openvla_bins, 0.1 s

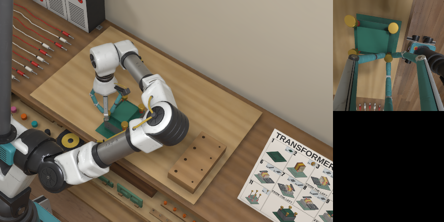R -213 7 1750, -6 60 80, -84 41 -36, 20, tips 0 -17 198, 14 8 198, -15 8 198. Base. Camera 2343, 6 -59 -80

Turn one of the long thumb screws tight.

128 128 128 128 128 128 9 128 135 125 119 123 124 137 123 124 128 128 128
